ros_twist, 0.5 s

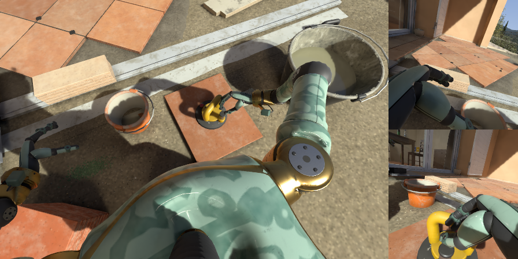R 337 -272 131, -3 68 -73, 91 33 27, 13, tips 13 26 104, 17 51 106, 3 52 105. L 396 229 293, 36 -79 -49, -91 -40 -2, 81, tips 13 10 103, 18 -89 104, 3 -89 105. Camera 103 -25 738, 32 -16 -93, -44 -90 0

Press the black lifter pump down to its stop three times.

right_twist: {linear: {x: -0.020, y: -0.007, z: -0.092}, angular: {x: 0.05, y: 0.08, z: -0.07}}
right_gripper: {position: 0.005}
right_thumb: {thumb_x: 0.000, thumb_y: 0.011, thumb_z: -0.002}
right_index: {index_x: 0.000, index_y: -0.011, index_z: -0.003}
right_middle: {middle_x: 0.000, middle_y: -0.007, middle_z: 0.000}
left_twist: {linear: {x: -0.001, y: 0.001, z: 0.000}, angular: {x: 0.00, y: 0.00, z: 0.00}}
left_gripper: {position: 0.081}
left_thumb: {thumb_x: 0.000, thumb_y: 0.000, thumb_z: 0.000}
left_index: {index_x: 0.000, index_y: 0.000, index_z: 0.000}
left_middle: {middle_x: 0.000, middle_y: 0.000, middle_z: 0.000}
